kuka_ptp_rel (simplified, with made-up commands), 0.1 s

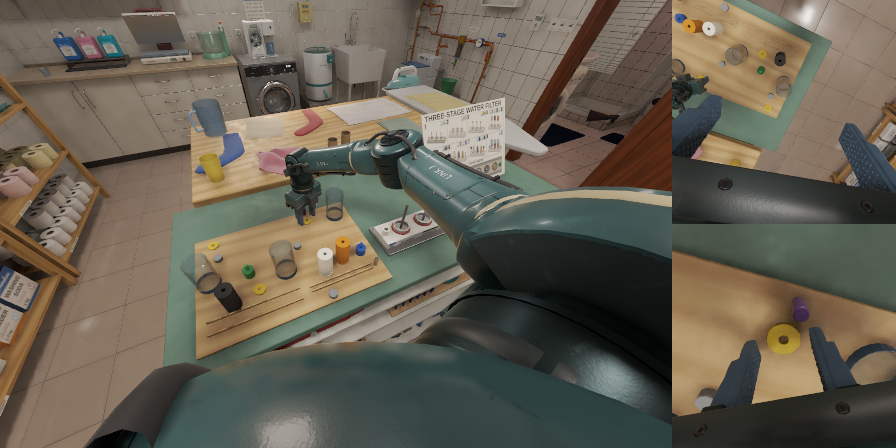R joints 80 25 -108 45 -80 67 1, 604 -275 31, 1 0 -100, 30 -95 0, 46. L joints 150 3 -120 56 151 -107 47, 416 28 569, 0 0 -100, 0 100 0, 110. Torso joints 493. Base. Head -34 46. Camera 96 -46 562, 57 -39 -72, -57 -82 0

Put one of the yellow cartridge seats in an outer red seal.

R: PTP_REL {A1 -0.36, A2 -0.33, A3 0.06, A4 -0.63, A5 0.04, A6 -0.17, A7 -0.27}
